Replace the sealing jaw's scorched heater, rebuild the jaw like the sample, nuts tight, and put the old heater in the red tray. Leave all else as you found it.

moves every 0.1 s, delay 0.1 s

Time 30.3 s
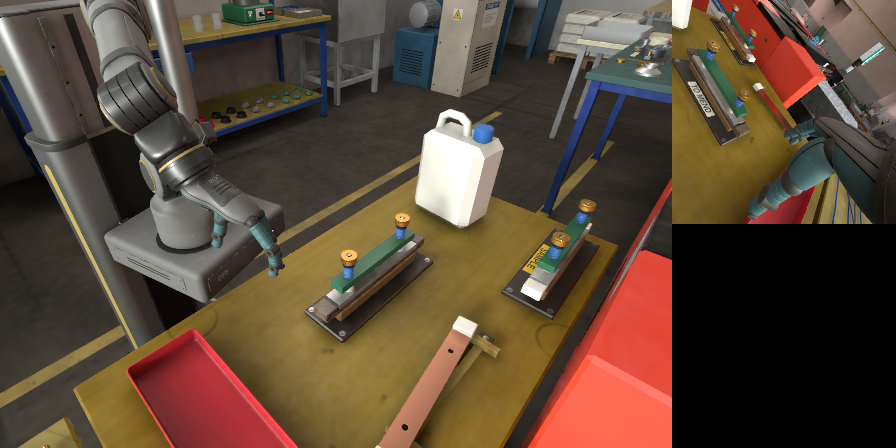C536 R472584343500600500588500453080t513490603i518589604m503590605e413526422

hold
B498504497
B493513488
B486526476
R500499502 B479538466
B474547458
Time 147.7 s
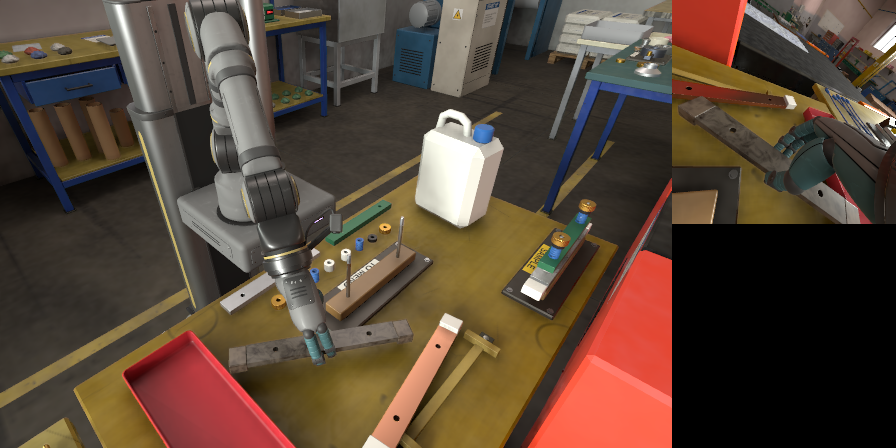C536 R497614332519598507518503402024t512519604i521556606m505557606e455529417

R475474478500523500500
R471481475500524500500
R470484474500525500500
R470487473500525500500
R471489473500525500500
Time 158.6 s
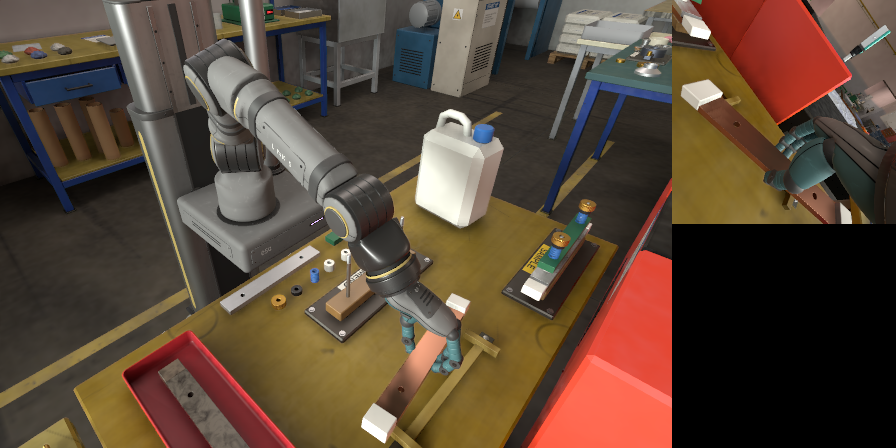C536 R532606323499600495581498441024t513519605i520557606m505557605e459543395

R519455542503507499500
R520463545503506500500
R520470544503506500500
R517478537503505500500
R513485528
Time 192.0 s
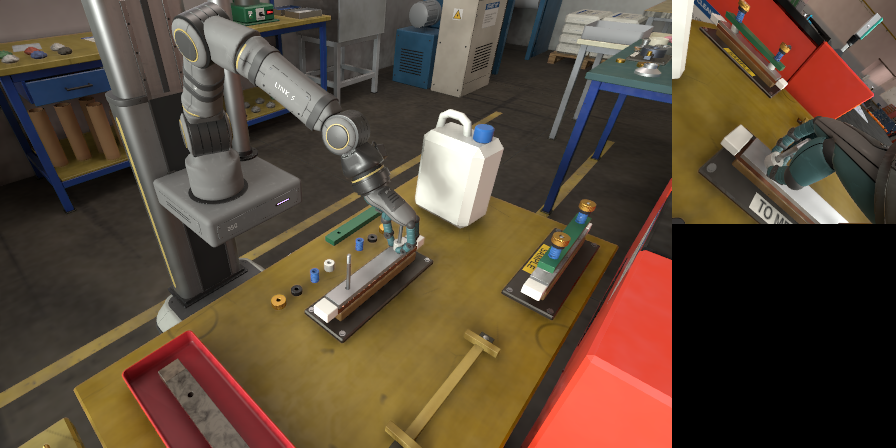C536 R529610380505600505573500431009t513526604i521550605m506546605e444535432

Rt501511497i498493498m499494498
R500501500t500504499i499498499m500498499
Rt500499500i500501500m500501500
Rt500499500i500501500m500501500
R500500500t500498500i500502500m500502500
Rt500498500i500502500m500502500
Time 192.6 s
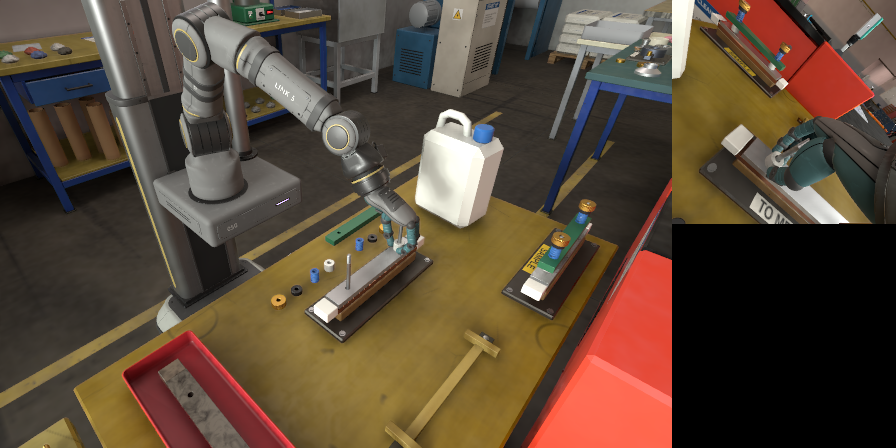C536 R529610380505600505573500431013t513524604i521552605m506548605e444535432

R500499500t500494500i500506500m500508500
R500496500t500492500i500508500m500515500
R500488499t500495500i499507500m500516499
R499477499m500508500
R499462499m500501500
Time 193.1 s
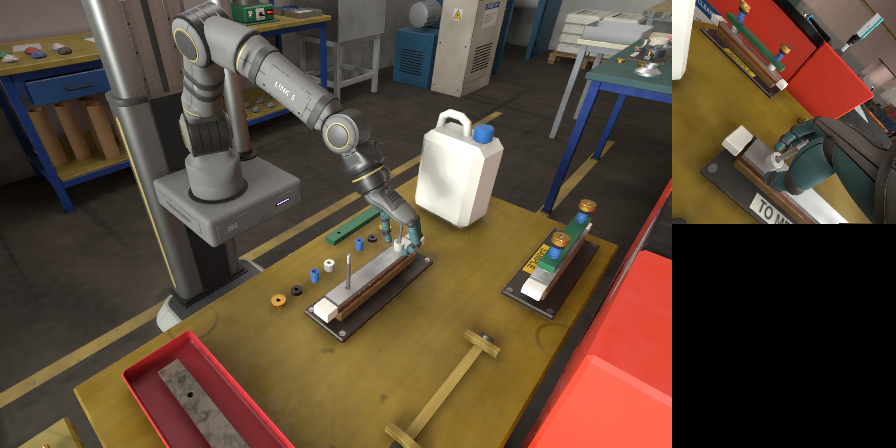C536 R529609380505600505573500431030t512518604i521560605m506561605e444535432

R500451500
R500451500
R496460500
R483477500
R468492500
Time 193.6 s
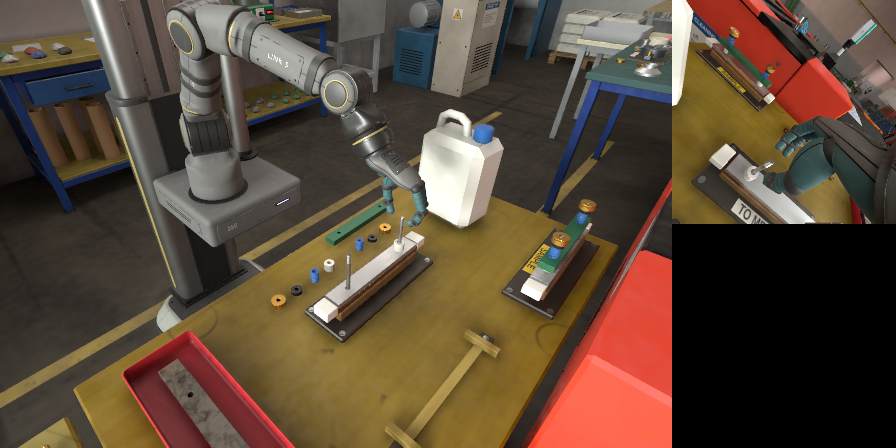C536 R529592380505600505573500431031t512517604i520561605m506562605e441532436

R453508499
R446520499
R444530499
R447537500
R457541500
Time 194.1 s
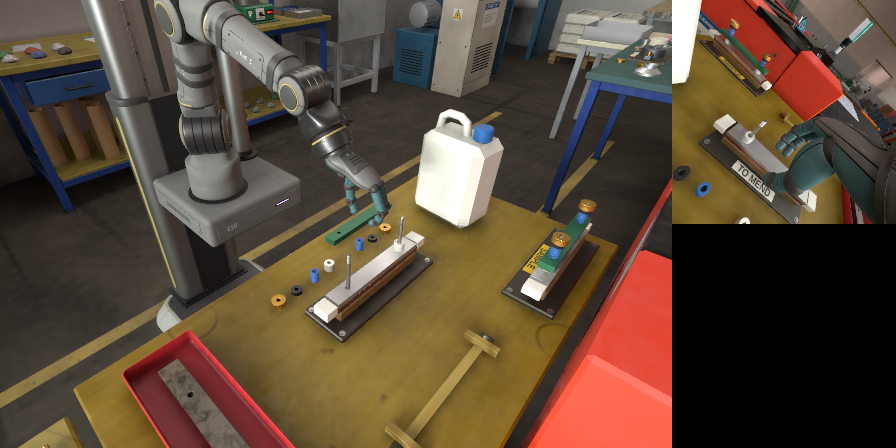C536 R511595380505600505573500431031t512517604i520561605m506562605e433527445

R468543499
R481537499500500501500
R491527500
R497515500
hold
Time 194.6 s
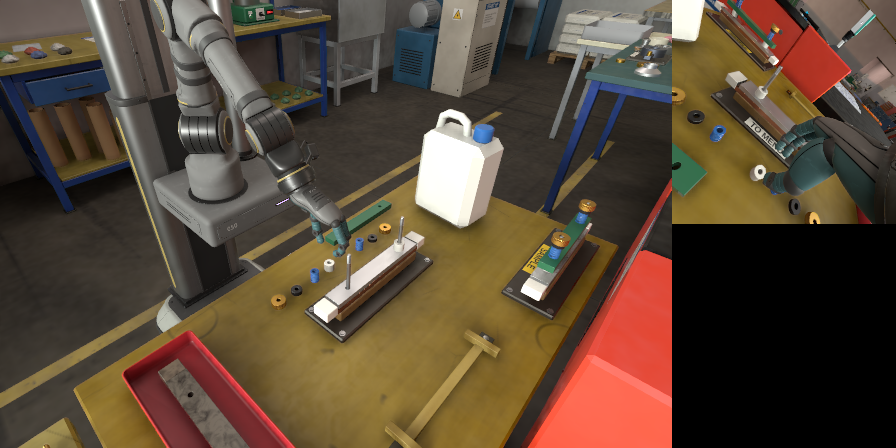C536 R499611380505600505573500431031t512517604i520561605m506562605e430527446

hold
R500500500
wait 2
R500510499
R500520498
R500526498
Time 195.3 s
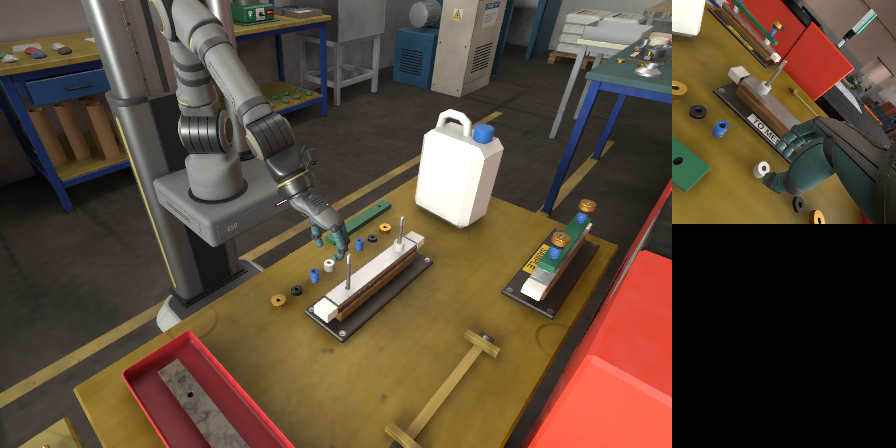C536 R498613380504600505573500431031t512517604i520561605m506562605e431527445

R500525499
R500517500
hold
hold
hold
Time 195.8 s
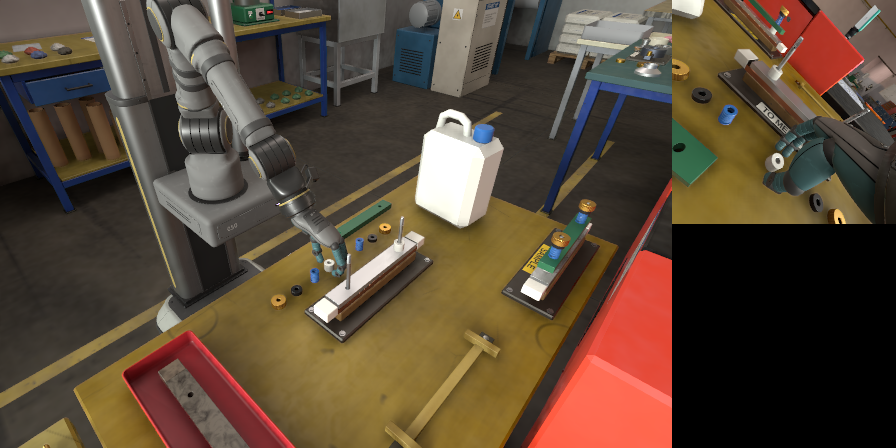C536 R498621380504600505573500431031t512517604i520561605m506562605e431529439

hold
Rt500505500i500495500m500496500
hold
Rt500505500i500495500m500496500
Rt500504500i500494500m500496500
Rt500504500i500495500m500496500
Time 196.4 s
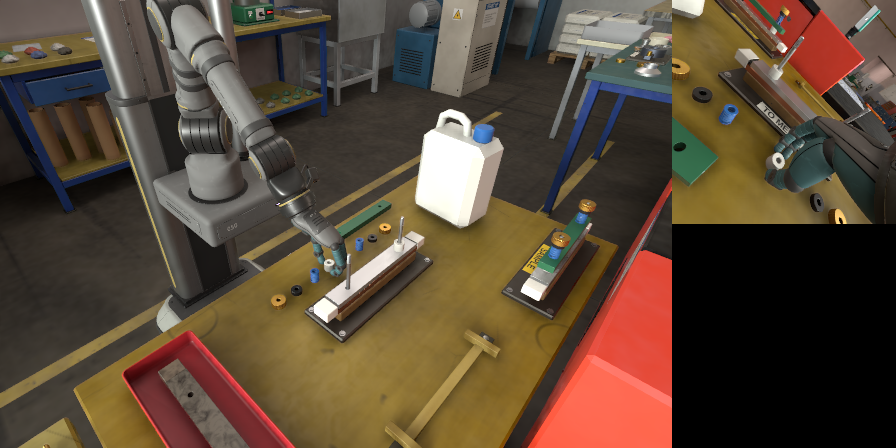C536 R498622380504600505573500431022t513522604i520556605m506558605e431529439

Ri500494500m500496500
Rt500504500i500494500m500496500
Rt500499500i500499500m500496500
Rm500495500
Rm500495500
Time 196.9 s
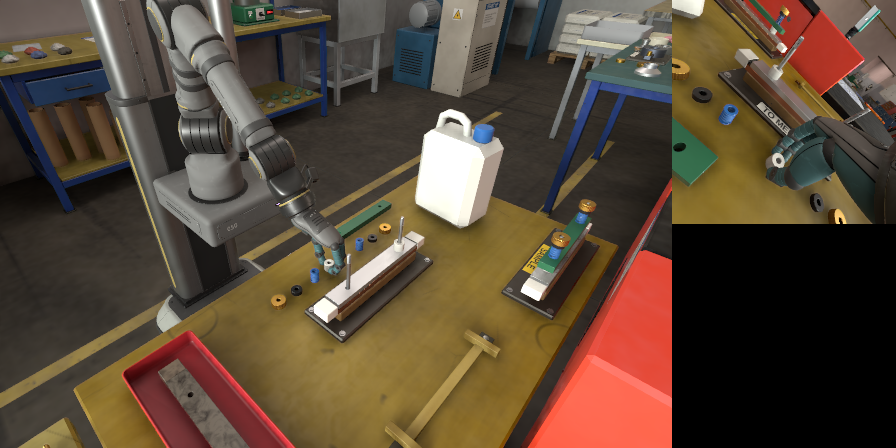C536 R498621380504600505573500431015t512524605i521551606m506552605e431529439

Rm500495500
Rt501503499i499497499m500500499
Rt501509498i499495499m500499499
Rt501510498
R500494499t500510498i499495499m499497499
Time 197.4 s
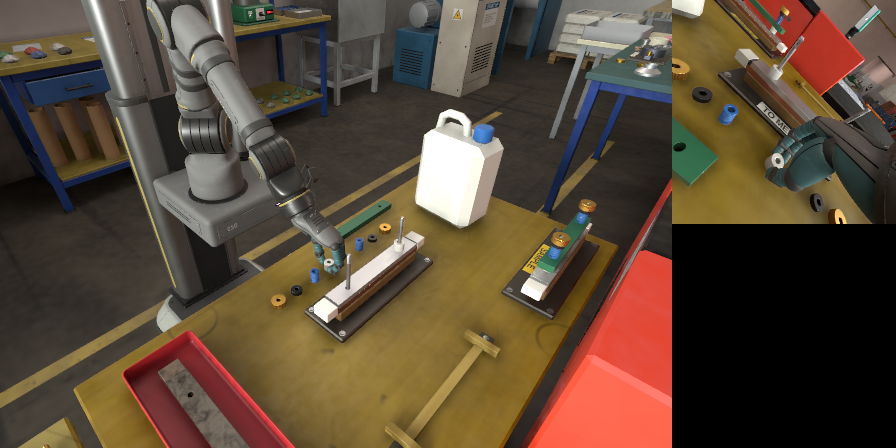C536 R498622380504600505573500431013t513524604i520551606m506549605e431529439

R500485499t501510497i499494497m499496498
R501470495t501510497i499492497m499495498
R503455488t501511497m500495498
R507446479
R510443470
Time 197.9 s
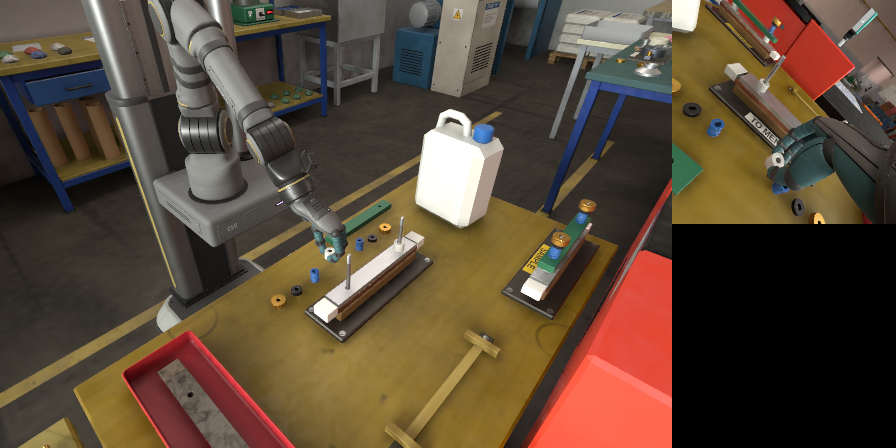C536 R499611377504600505573500431011t512525604i521550605m505548605e431528443

R512447463
R514452457e502510470
R514461456
R513473460t502512497i498492498
R510487471t502511497i498493498
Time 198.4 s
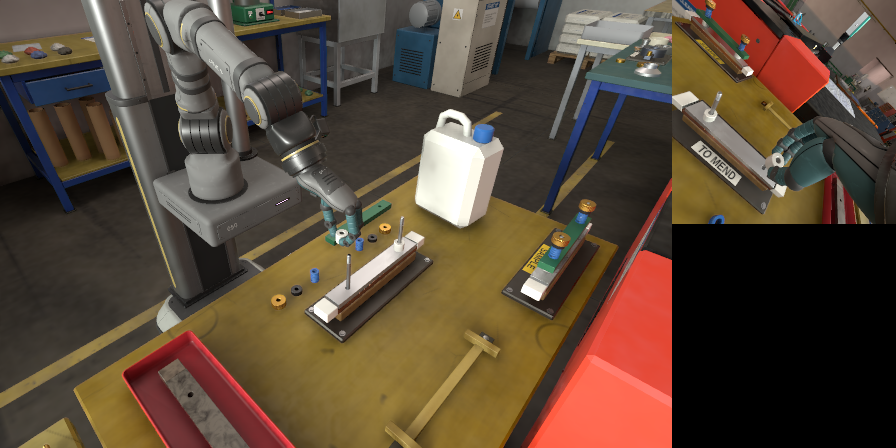C536 R504591361504600505573501431011t512525604i521550605m505548605e432530436

R505501483
R502507492
hold
hold
R500501500
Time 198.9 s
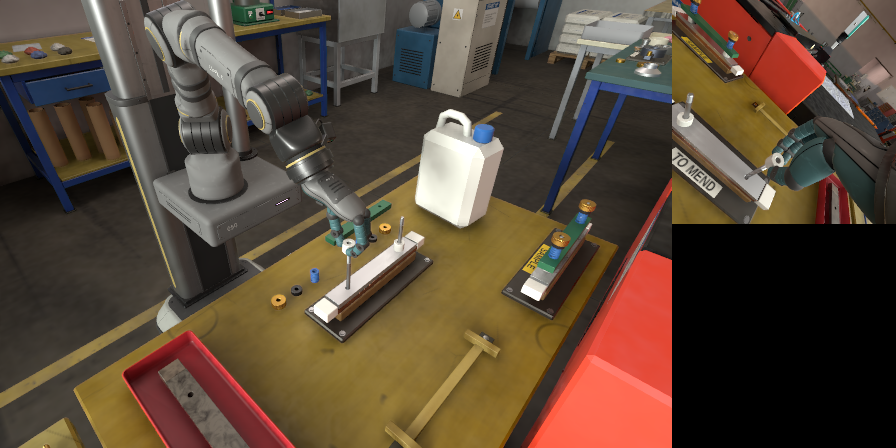C536 R506590356504600505573500431011t512526604i520550606m505548605e433534429

hold
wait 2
R500501500
R500503500
R500504500
R500505500
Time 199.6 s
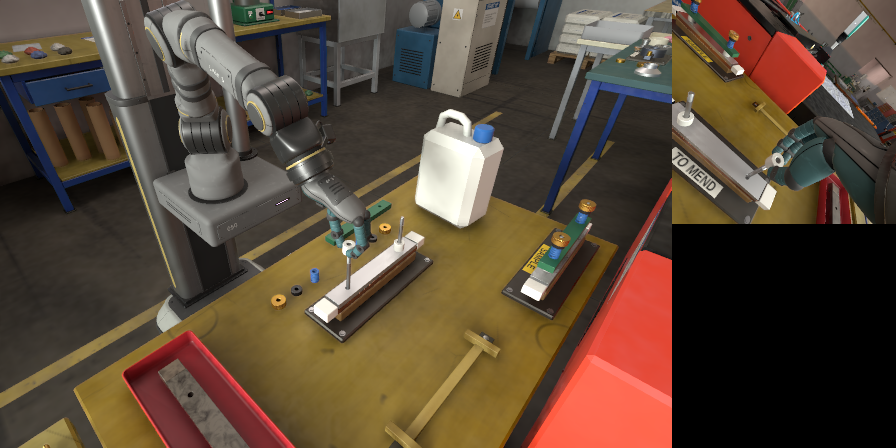C536 R506591356504600505573500431011t512526604i520550606m505548605e433534429

R500505500
R500505500
R500505500
R500505500
R500504500i499492497
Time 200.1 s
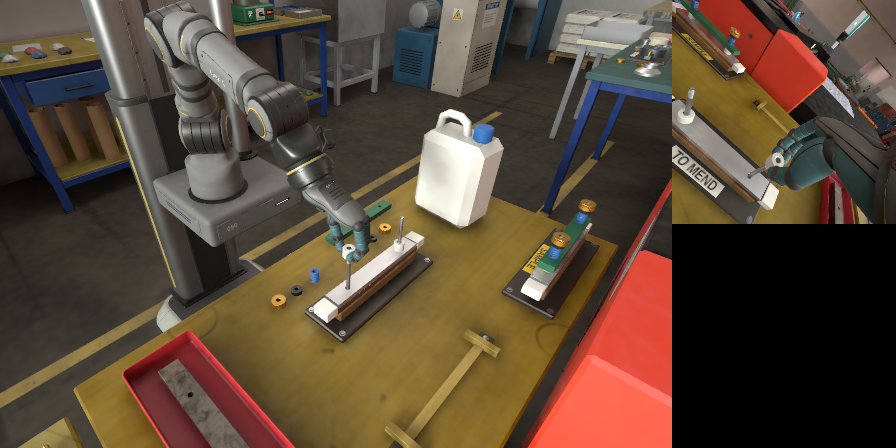C536 R506593356504600505573500431011t512526604i520550606m505548605e433534428

hold
hold
hold
R500508500
R500517500
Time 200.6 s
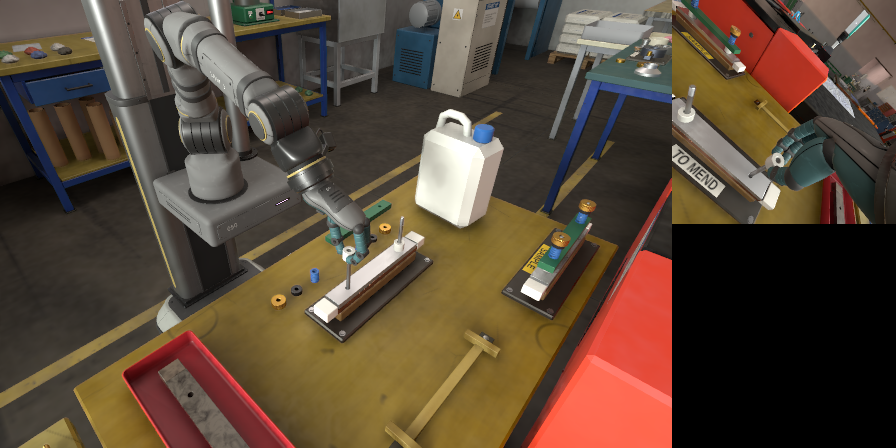C536 R506594356504600505573500431011t512526604i521550605m505548605e433534428

R500526500
R500530500
R500531500t503513496i498491497
R500529500t503511497i498492497
R500522500
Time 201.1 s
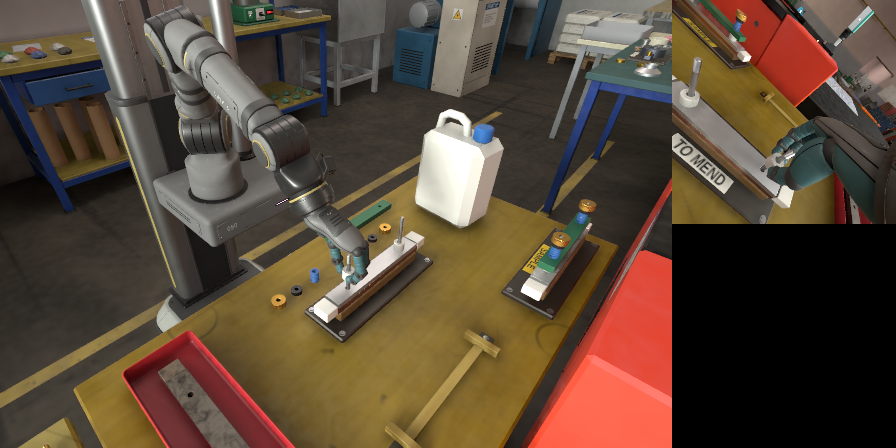C536 R506605356504600505573500431011t512526604i521550605m505548605e434536426

R500513500t502511497
R500507500
hold
hold
Rt502512497
Rt502514496i498491497
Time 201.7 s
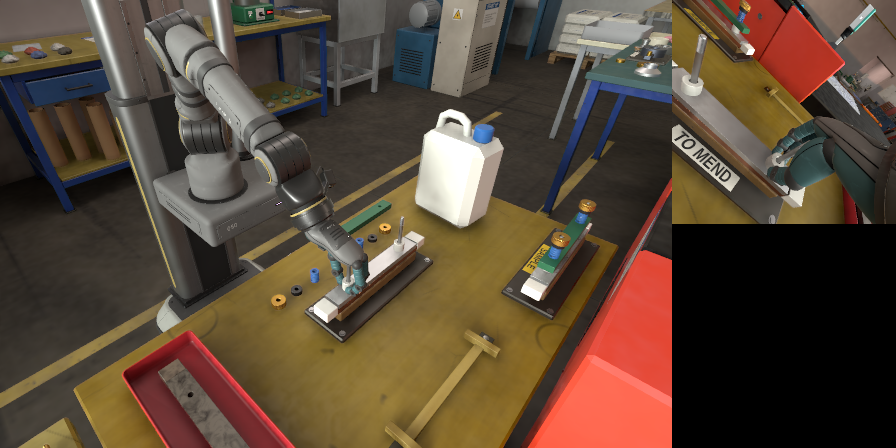C536 R506610356504600505573500431011t512525604i520550605m505548605e434537424

Rt503515496i498490497m500495498
Rt501508498i499495499m500497499
Rt500499500i501500500m500499500
R500501500i500501500m500501500
Rt500498500i500502500m500502500
Rt500498500i499502500m500503500
R499500500t500497500i500503500m500503500
Rt501492500i500509500m500512500
R500498500t501491500i500511500m500517500
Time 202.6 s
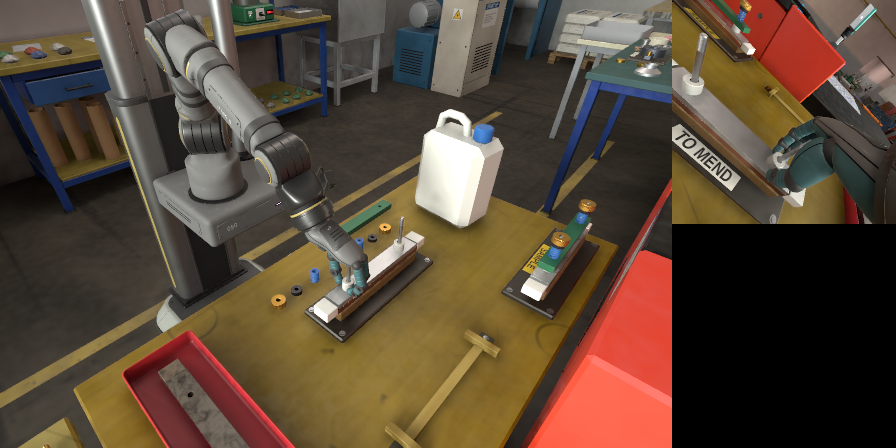C536 R506610356504600505573500431018t512522604i520554606m506552605e434537424

R500491500t501494500m500512500
R500480500m500505500
R500465499
R500452499
R500449501
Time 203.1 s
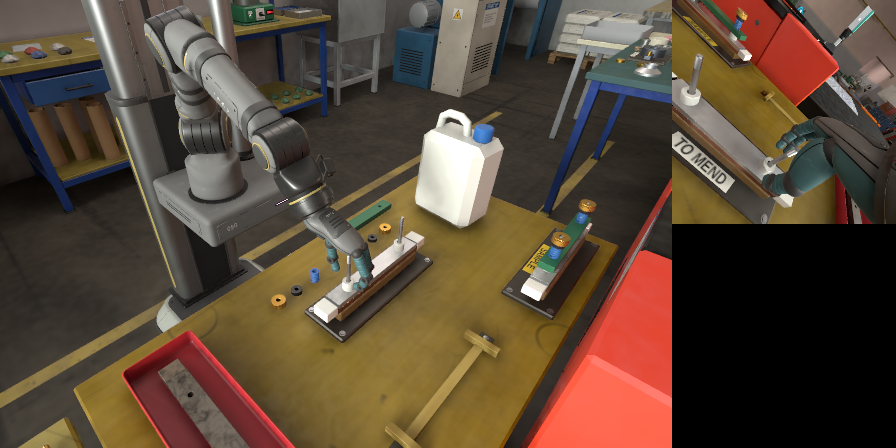C536 R506603356504600505573500431037t512515604i520564606m506565605e434536426

R500457503
R502470514
R505482531
R507492549499500501500
R508500561
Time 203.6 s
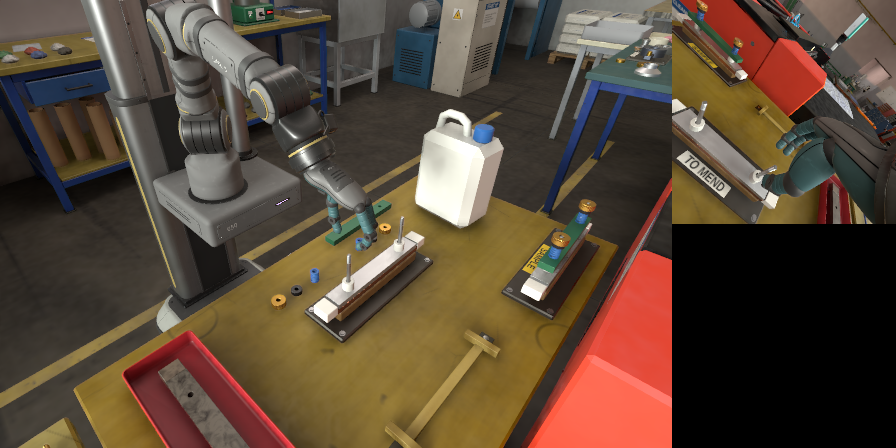C536 R507588362504600505573500431037t512515604i520564606m506565605e433532432

R509506566499501502500
R509511567499501502500
R509514567
R509517566499500501500
R509522565499500501500
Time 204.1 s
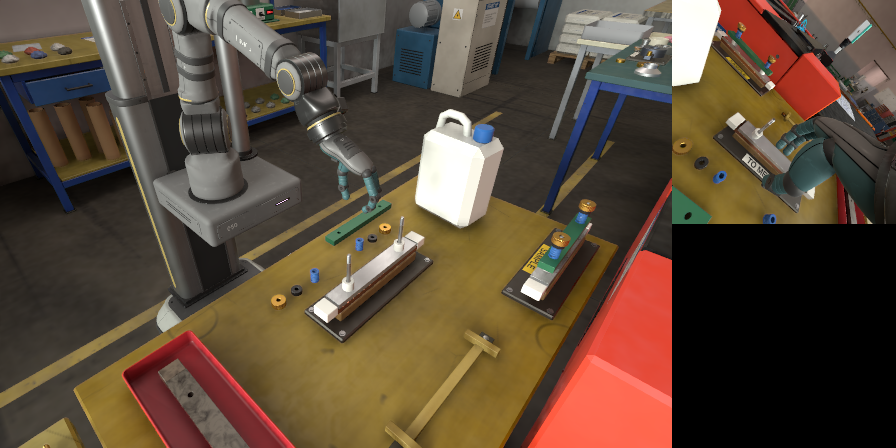C536 R511591387502600502572500431037t512515604i520564606m506565605e432526453

R508527562499500502500
R507534555499500502500
R506540544
R504540530499500501500e507501499
R502534516e507501491
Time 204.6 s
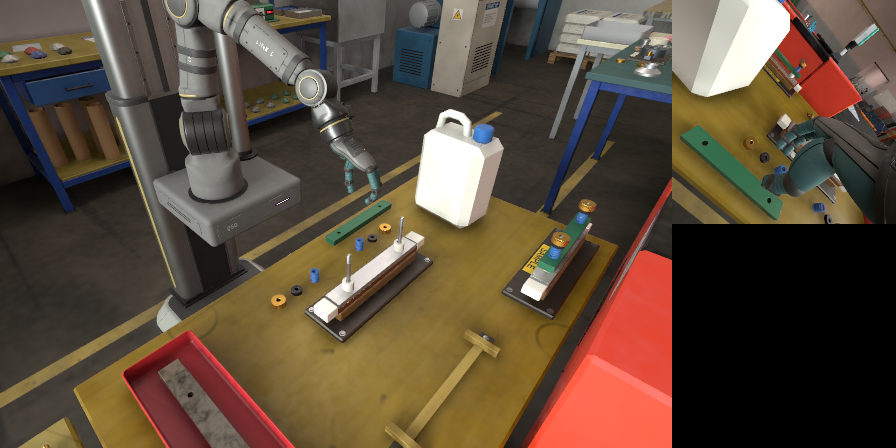C536 R514605413500600500572500430037t512515604i520564606m506565605e431525464

R501523506e506501489
hold
hold
hold
hold
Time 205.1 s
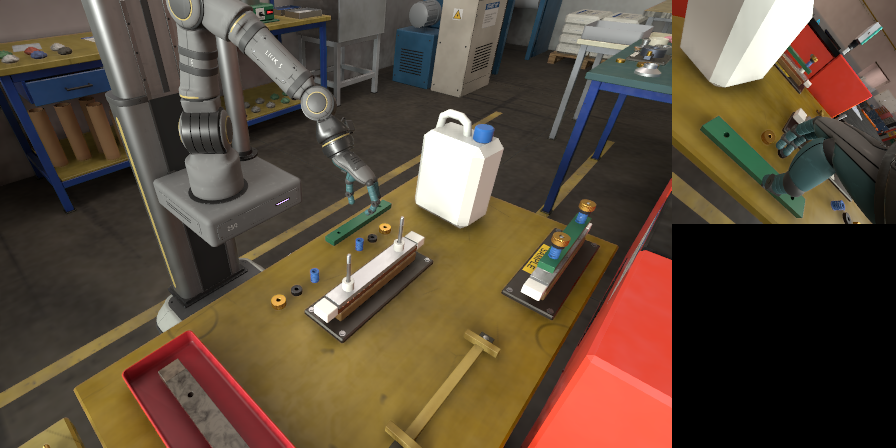C536 R514612416500600500572500430037t512515604i520564606m506565605e433525462

R500506499
R500513499500499500500
R500520499
R500524499
R500522500501499500500
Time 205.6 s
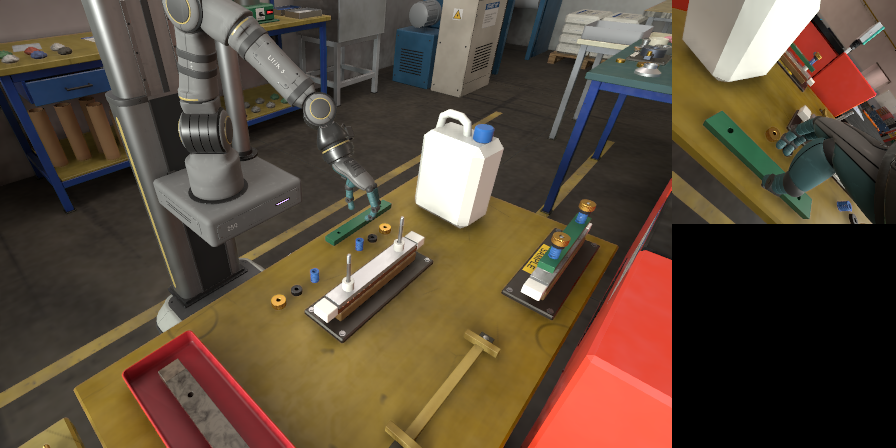C536 R515617416500600499572500431037t512515604i520564606m506565605e433526457

R500517500
R500510500
hold
R500501499
hold
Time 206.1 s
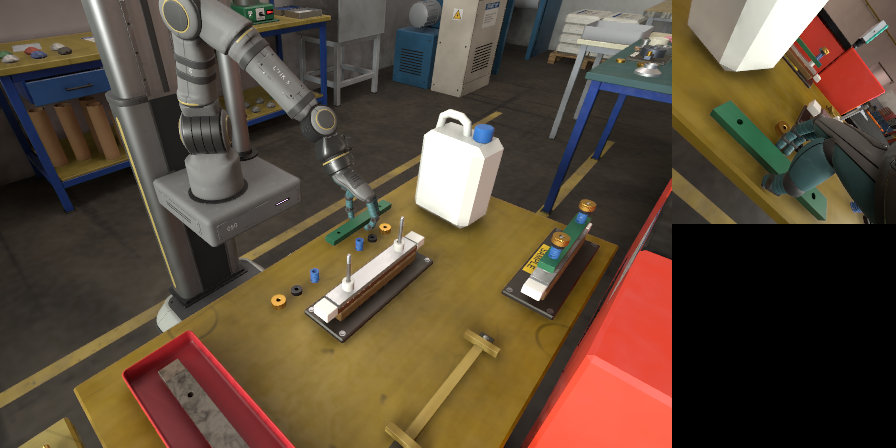C536 R515622416500600500573500432037t512515604i520564606m506565605e434527449

R500501499
hold
Ri500501499
Rt500506500i500494500m500495500
Ri500495500
hold
Rt500505500i500494500m500495500
Rt500505500
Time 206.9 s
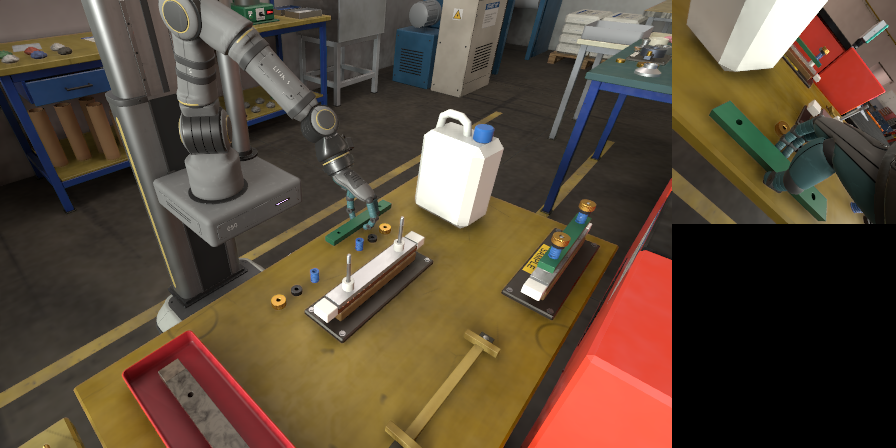C536 R515622416500600500573500431029t512519605i520560606m506560605e434527448

Ri500494500m500495500
Rt500500499i499493499m500495500
Ri499493499m499500500
Rt500502500i499498500m500499500
Rt501511498i499496499m500497499
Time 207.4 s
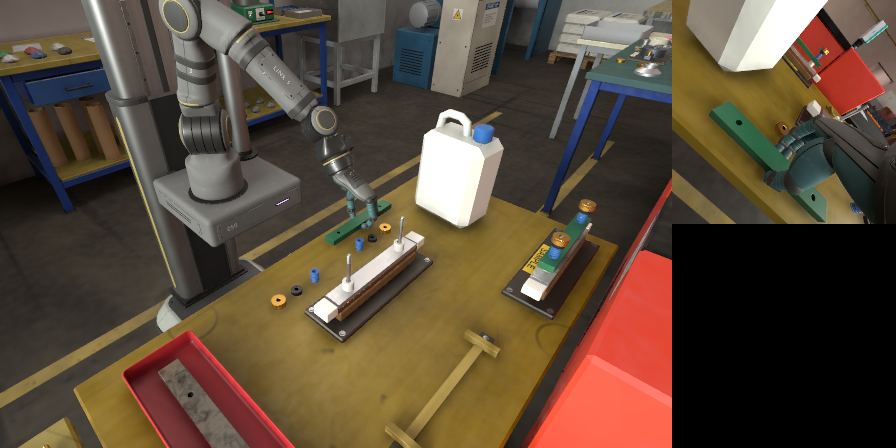C536 R515622416500600500573500431023t512519604i520555606m505556605e434527448

Rt502519495i499493497m500493497
Rt502523493i499490496m499491496
R499496500t502521493i499489496
R499487500t502520494m499491496
R500474496i498489497
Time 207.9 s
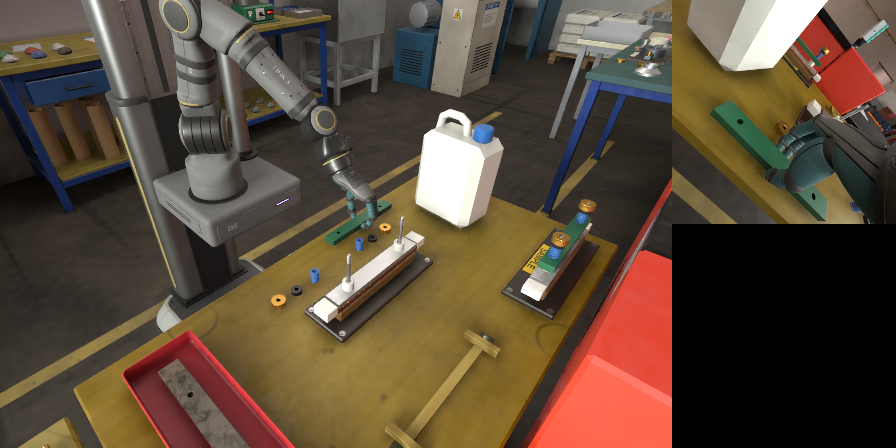C536 R515622416500600500573500431020t513522604i520555605m505555605e434527449

R500462489
R502455480
R503454469
R505456459
R504461450
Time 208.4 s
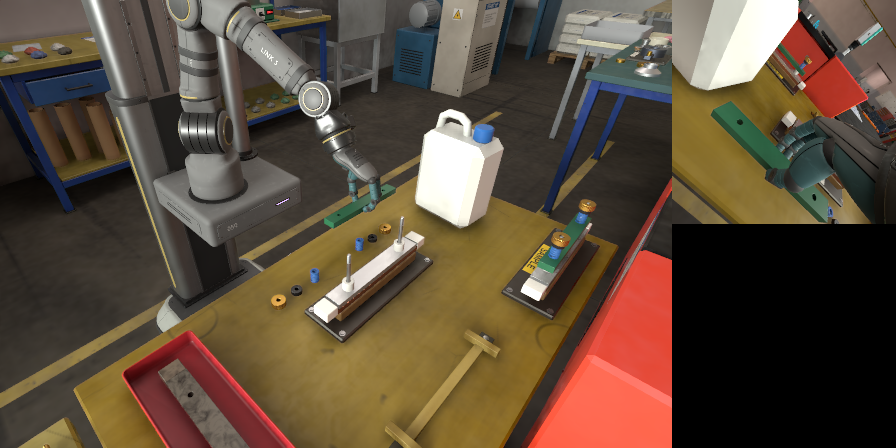C536 R515606409500600500573500431020t513522604i520555605m505555605e433525461

R504465445
R503470442
R503473440
R503477439
R504482442
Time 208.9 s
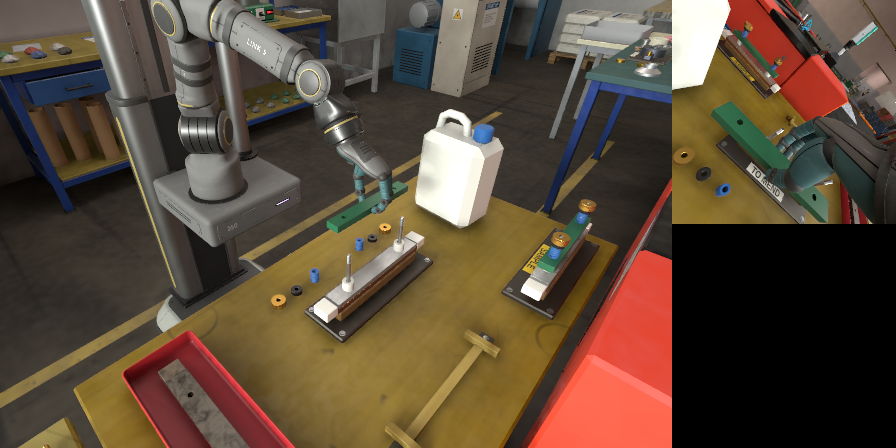C536 R517592385500600501573501432020t513522604i520555605m505555605e432527445

R503489450
R503497462
R501504477
R501508489
R500506497t501520493m500491497
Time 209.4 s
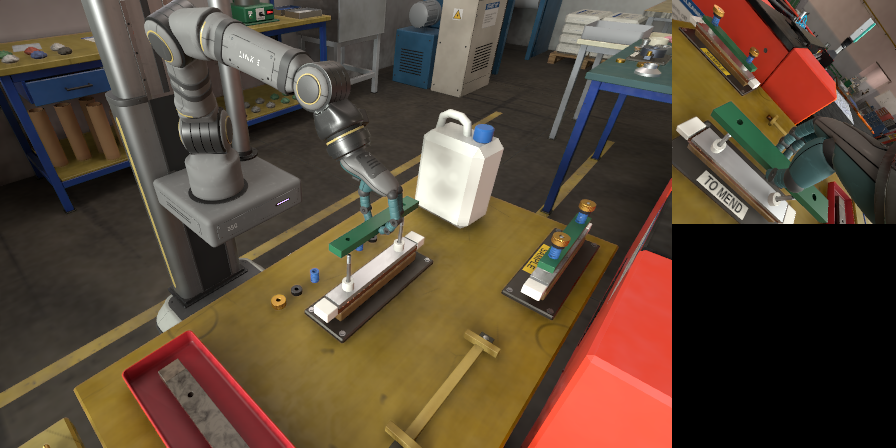C536 R518590368500600501573501432020t513522604i520555605m505555605e434534429

hold
hold
hold
R500500500
R500501500
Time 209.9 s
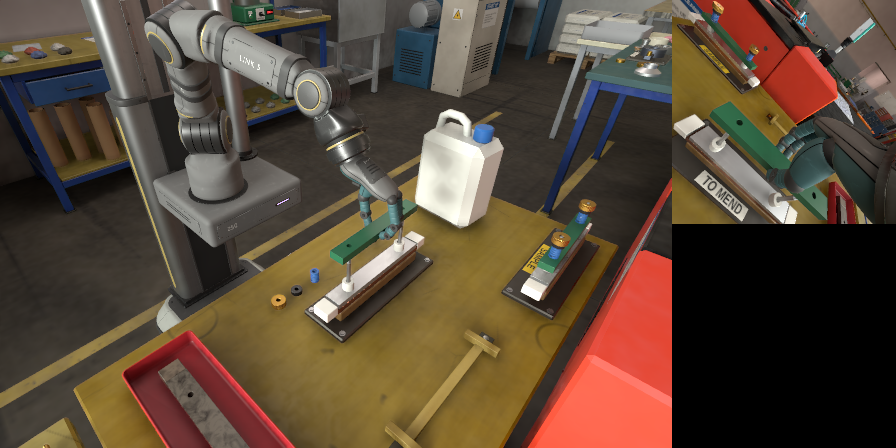C536 R518591368500600500573500431020t512523604i520555605m505555605e434534429

R500502500501499499500
R500503500
R500504500
R500505500
R500505499
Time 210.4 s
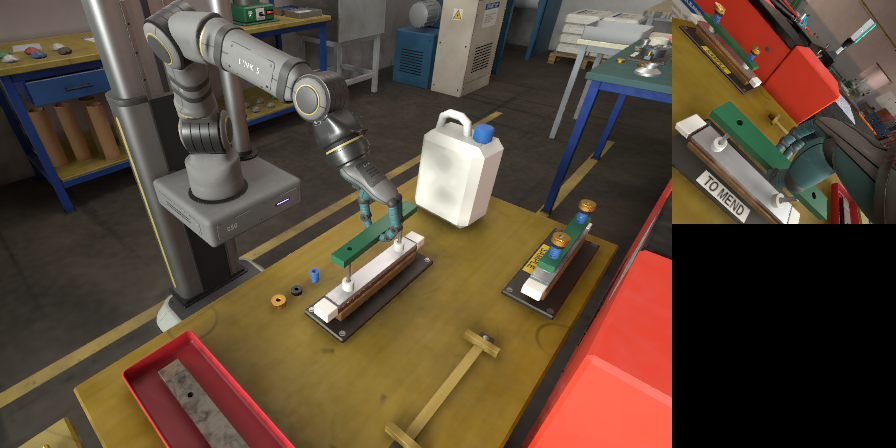C536 R518593368501600501573500432020t512523604i520555605m505555605e434534428

R500506499
R500499500
hold
hold
hold
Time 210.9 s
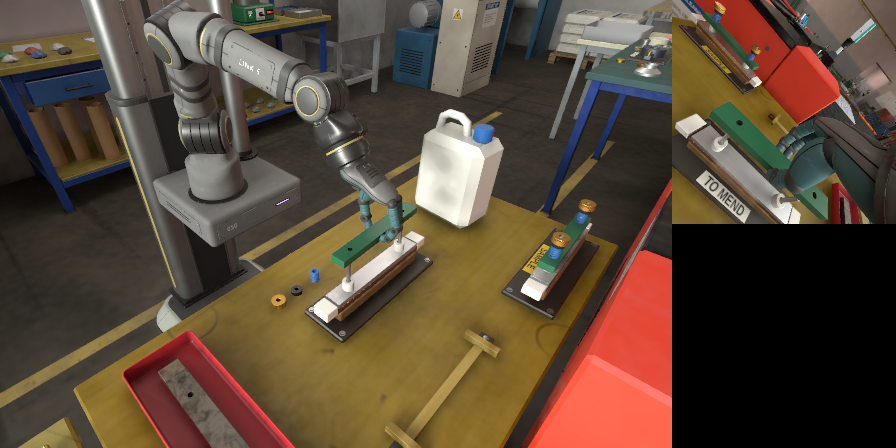C536 R518593368501600501573500432020t512523604i520555605m505555605e434534428

hold
hold
R500498499
hold
R500497499
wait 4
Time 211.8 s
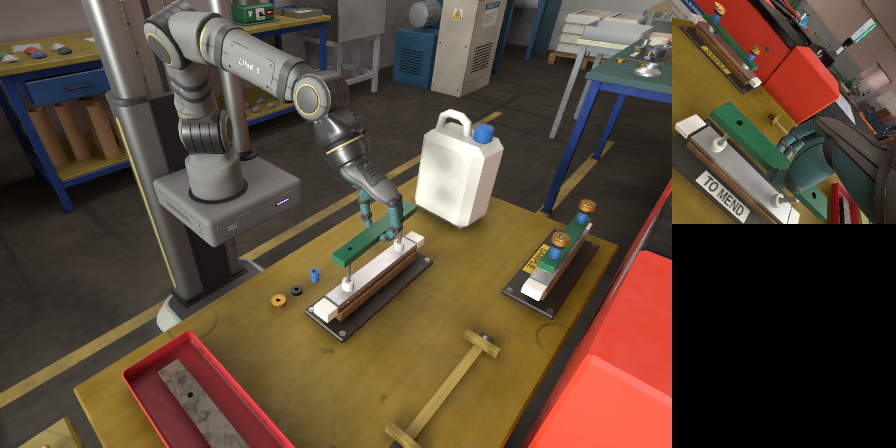C536 R518592368501600501573500432020t512523604i520555605m505555605e434534428

R499499500500501500500
R500498500
R500498500500502500500
R500497500499502501500
hold
R500498500500501500500
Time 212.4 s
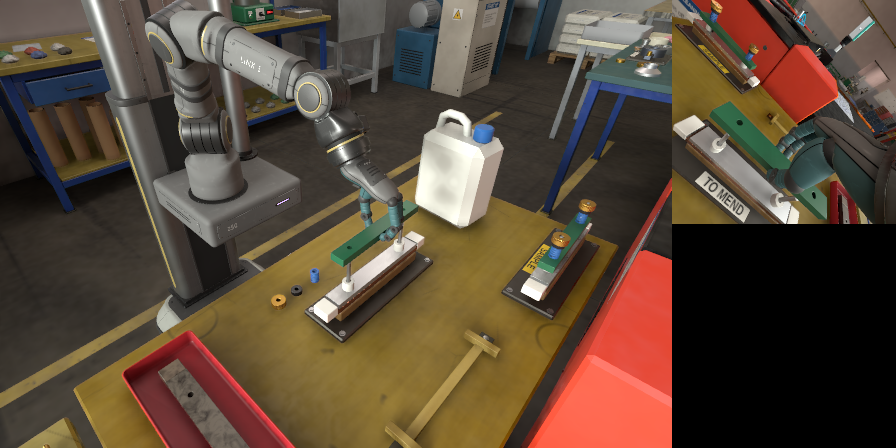C536 R518592368500600501572500431020t512523604i520555605m505555605e434534429

hold
hold
hold
R500500500
R500501500t503519494i499490497m500490495
R500503500
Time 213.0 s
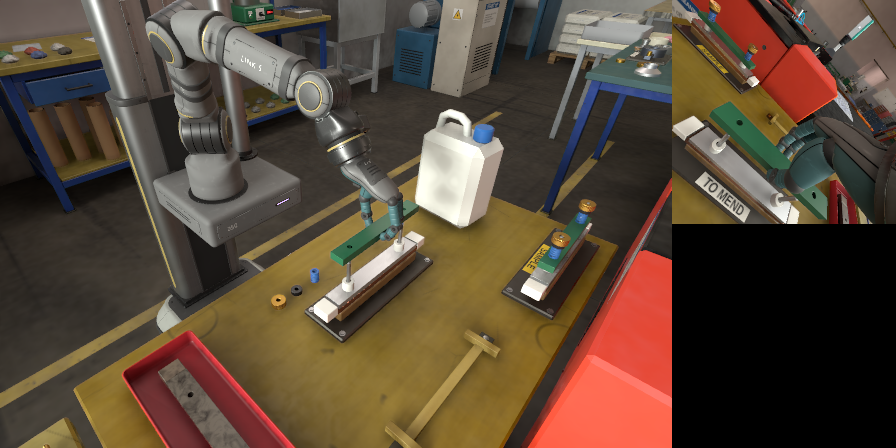C536 R518592368500600501572500430020t512523604i520555605m505555605e434534429

R500504500
R499505500
R499506500
R500505500
hold
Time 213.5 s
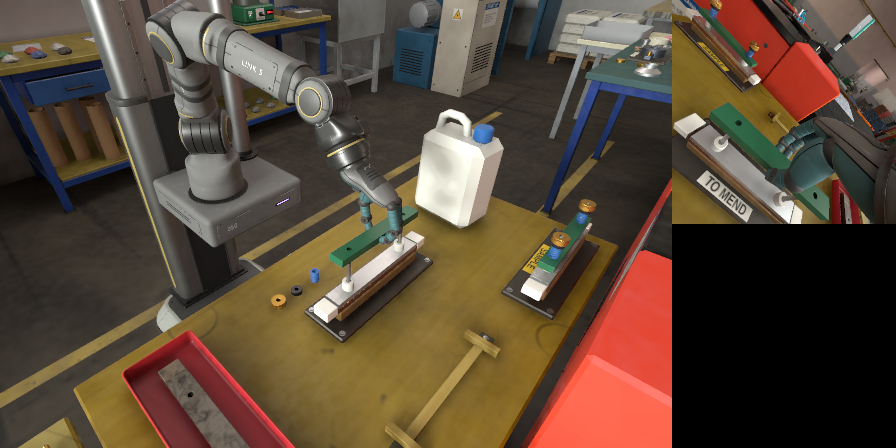C536 R518594368500600501572500430020t512522604i520555605m506555604e434534429

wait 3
R499500499
R499501499500501500500
R499503499
R500505500
R500506500500500500500
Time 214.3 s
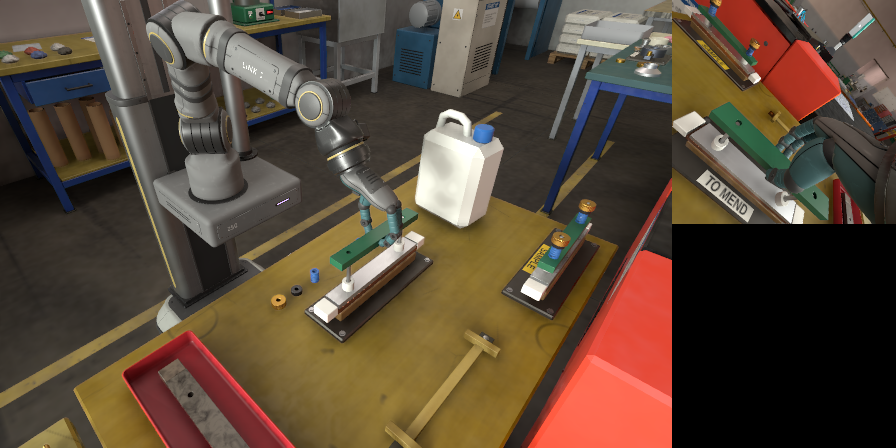C536 R518595368500600501571500430020t512522604i520555605m506555604e435534429

R500507500
R499507499
R500507499
R500506500
R500507500
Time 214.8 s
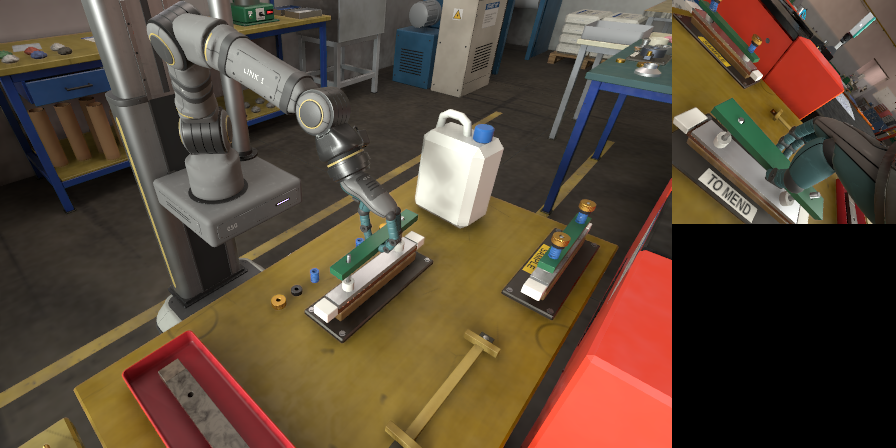C536 R518598368500600501571500430020t512522604i520555605m506555604e435535428

R500506500
R500506500
R500506500
R499507500
R499507499
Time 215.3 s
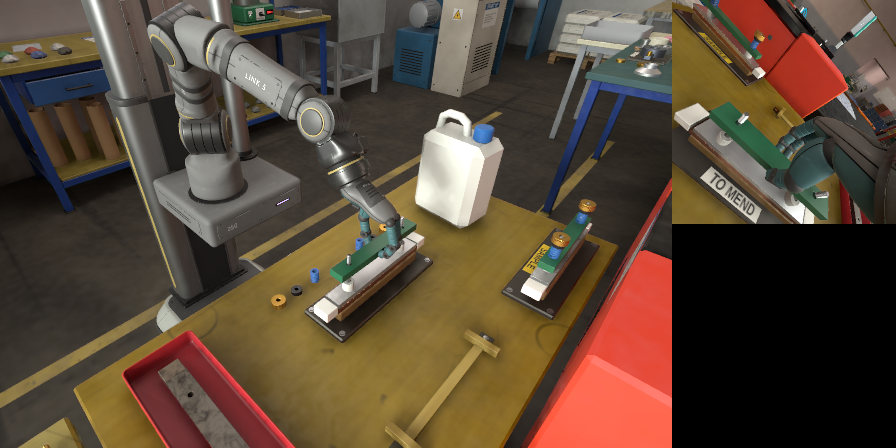C536 R518601368500600501571500430020t512522604i520555605m506555604e435535428

R500507499
R500506500
R500506500
R499506500
R500506500
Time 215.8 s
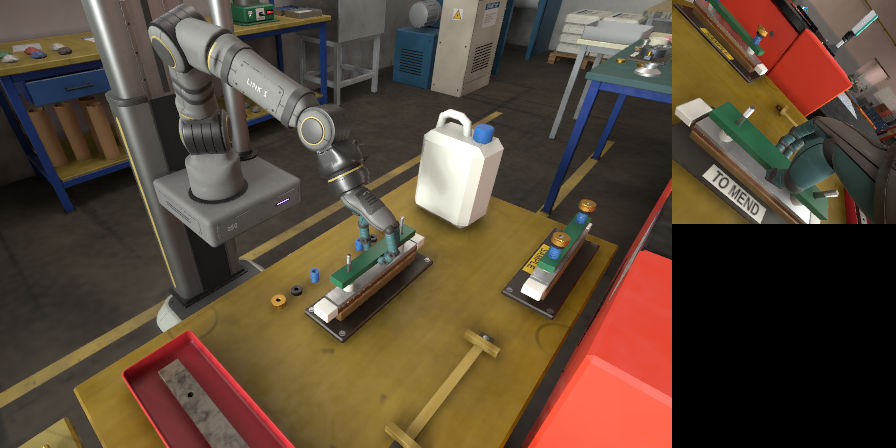C536 R518605368500600501571500430020t512522604i520555605m506555604e436535427

R500505500
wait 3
R500501499t501510498i499495499m499495499
R500502499t500499500i500499500m500499500
Ri500501500m500501500
Rt500499500i500502500m500502500
